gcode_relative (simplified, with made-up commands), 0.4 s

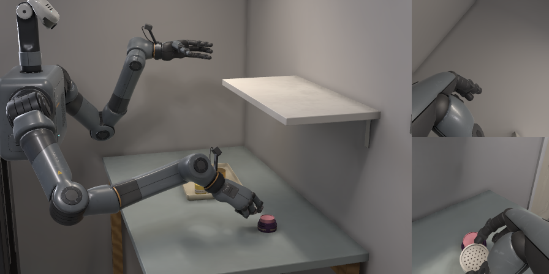R 685 -261 64, 37 52 -77, 75 -66 -9, 27, tips 17 15 124, 26 74 125, 6 44 67, -13 42 60. L 584 236 454, 76 -64 -11, -64 -76 -5, 96, tips 17 13 122, 29 -106 124, 6 -107 125, -18 -107 121. Camera 403 -1861 754, 9 96 -28, 100 -10 0

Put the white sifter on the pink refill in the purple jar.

T1 G91 G1 X40.8 Y-10.1 Z-3.7 A0.0 B0.0 C0.0 S12.3
